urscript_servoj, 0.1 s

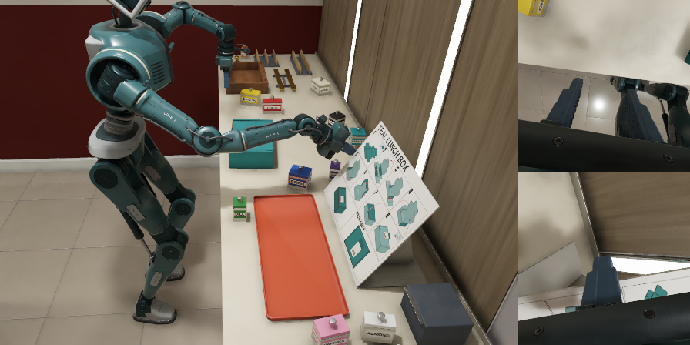R joints 57 16 -36 52 23 -40 -73, 780 -221 964, 86 6 -51, 51 5 86, 0. L joints 100 80 -103 131 89 -87 51, 328 313 980, 0 0 -100, 0 -100 0, 50. Torso joints 420. Base. Camera 451 -1400 1678, 1 83 -56, 100 0 2
servoj([0.9899, 0.2809, -0.6230, 0.9065, 0.3938, -0.7034, -1.2717]) # right
rq_move(255) # right
servoj([1.7490, 1.3958, -1.7891, 2.2842, 1.5618, -1.5199, 0.8843]) # left
rq_move(140) # left
set_torso([0.420])
set_base([0.000, 0.000, 0.0000])

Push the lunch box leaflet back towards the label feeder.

servoj([0.9611, 0.2994, -0.6193, 0.9894, 0.3705, -0.7475, -1.2379]) # right
servoj([1.7494, 1.3965, -1.7888, 2.2857, 1.5617, -1.5203, 0.8850]) # left
